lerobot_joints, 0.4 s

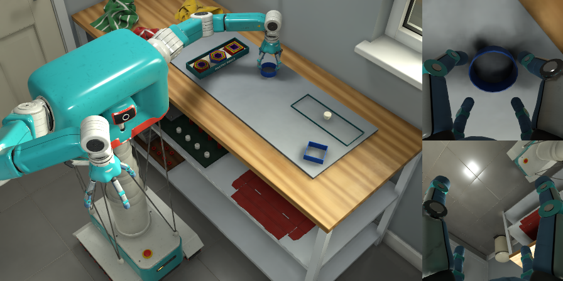R joints 108 66 -70 96 -64 105 148, 431 -241 387, 0 0 -100, 0 100 0, 126, tips 0 -73 123, 72 0 123, 0 72 123, -72 0 123. L joints -37 60 50 84 -112 97 45, 107 752 65, 0 0 -100, 11 99 0, 85, tips 0 49 124, 48 0 123, 0 -49 123, -48 0 123. Torso joints 415. Base. Camera 1206 -560 1459, -50 44 -75, 67 74 -2
{"right_j1.pos": 108.3, "right_j2.pos": 66.4, "right_j3.pos": -70.4, "right_j4.pos": 96.2, "right_j5.pos": -63.6, "right_j6.pos": 105.5, "right_j7.pos": 147.9, "right_grip.pos": 100, "right_thumb_x.pos": 0.0, "right_thumb_y.pos": -72.6, "right_thumb_z.pos": 123.2, "right_index_x.pos": 72.4, "right_index_y.pos": 0.0, "right_index_z.pos": 123.3, "right_middle_x.pos": 0.0, "right_middle_y.pos": 72.4, "right_middle_z.pos": 123.3, "right_ring_x.pos": -72.4, "right_ring_y.pos": 0.0, "right_ring_z.pos": 123.3, "left_j1.pos": -36.7, "left_j2.pos": 59.8, "left_j3.pos": 49.9, "left_j4.pos": 83.9, "left_j5.pos": -111.7, "left_j6.pos": 97.5, "left_j7.pos": 45.2, "left_grip.pos": 67, "left_thumb_x.pos": 0.0, "left_thumb_y.pos": 49.3, "left_thumb_z.pos": 123.6, "left_index_x.pos": 48.4, "left_index_y.pos": 0.0, "left_index_z.pos": 123.2, "left_middle_x.pos": 0.0, "left_middle_y.pos": -48.6, "left_middle_z.pos": 123.2, "left_ring_x.pos": -48.3, "left_ring_y.pos": 0.0, "left_ring_z.pos": 123.1, "t1.pos": 415.3, "forward.pos": 0.0, "left.pos": 0.0, "turn_left.pos": 0.0}

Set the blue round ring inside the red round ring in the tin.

{"right_j1.pos": 108.3, "right_j2.pos": 66.4, "right_j3.pos": -70.5, "right_j4.pos": 96.2, "right_j5.pos": -63.6, "right_j6.pos": 105.5, "right_j7.pos": 147.9, "right_grip.pos": 100, "right_thumb_x.pos": 0.0, "right_thumb_y.pos": -72.5, "right_thumb_z.pos": 123.2, "right_index_x.pos": 72.3, "right_index_y.pos": 0.0, "right_index_z.pos": 123.3, "right_middle_x.pos": 0.0, "right_middle_y.pos": 72.3, "right_middle_z.pos": 123.3, "right_ring_x.pos": -72.3, "right_ring_y.pos": 0.0, "right_ring_z.pos": 123.3, "left_j1.pos": -36.2, "left_j2.pos": 59.5, "left_j3.pos": 49.1, "left_j4.pos": 83.6, "left_j5.pos": -112.1, "left_j6.pos": 96.8, "left_j7.pos": 45.1, "left_grip.pos": 67, "left_thumb_x.pos": 0.0, "left_thumb_y.pos": 49.0, "left_thumb_z.pos": 123.6, "left_index_x.pos": 49.1, "left_index_y.pos": 0.0, "left_index_z.pos": 123.2, "left_middle_x.pos": 0.0, "left_middle_y.pos": -49.6, "left_middle_z.pos": 123.2, "left_ring_x.pos": -48.9, "left_ring_y.pos": 0.0, "left_ring_z.pos": 123.1, "t1.pos": 415.3, "forward.pos": 0.0, "left.pos": 0.0, "turn_left.pos": 0.0}
